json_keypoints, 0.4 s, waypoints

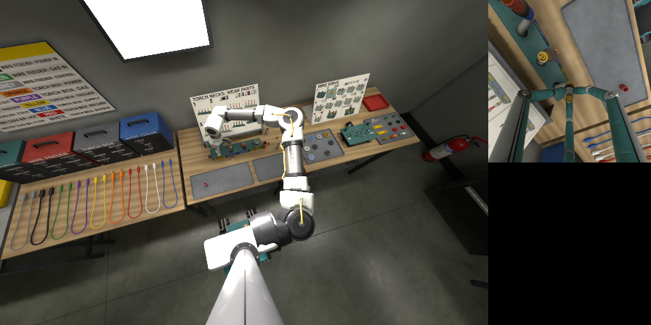R 562 -3 147, 7 8 -99, -51 86 3, 17, tips 0 -15 199, 12 7 199, -14 8 199. Base. Camera 47 -23 1081, 38 -12 -92, -30 -95 0
{"arm": {"points": [554.5, -11.7, 266.7, 571.8, -18.4, 146.7, 553.0, 13.4, 147.9], "thumb": [0.0, -14.6, 199.0], "index": [12.0, 7.0, 199.1], "middle": [-14.3, 7.7, 198.9]}, "base": [0.0, 0.0, 0.000]}

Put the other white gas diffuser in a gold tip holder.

{"arm": {"points": [554.4, -10.5, 265.7, 573.9, -20.7, 145.8, 551.5, 16.0, 146.8], "thumb": [0.0, -18.2, 198.6], "index": [14.8, 8.6, 198.7], "middle": [-17.2, 9.3, 199.0]}, "base": [0.0, 0.2, 0.000]}
